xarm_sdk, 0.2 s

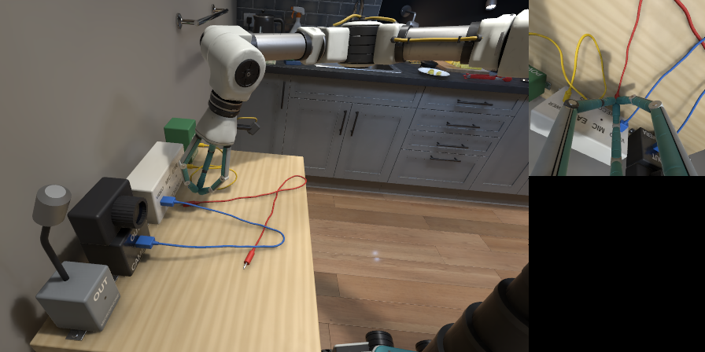R 678 -132 52, 30 3 -95, -12 99 -1, 1, tips 0 -9 199, 6 1 200, -5 2 199. Camera 481 338 445, 9 -81 -58, -99 -15 6
arm.set_servo_cartesian([678.4, -131.6, 51.6, -179.6, 17.3, -173.1])
arm.set_gripper_position(5)
arm.move_thumb(0.0, -9.2, 198.8)
arm.move_index(5.7, 1.3, 199.8)
arm.move_middle(-5.3, 1.6, 199.4)

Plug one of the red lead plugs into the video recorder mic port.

arm.set_servo_cartesian([657.3, -142.4, 52.4, -178.5, 10.2, -167.3])
arm.set_gripper_position(79)
arm.move_thumb(0.0, -14.3, 199.5)
arm.move_index(12.9, 6.7, 199.3)
arm.move_middle(-13.4, 7.0, 199.9)
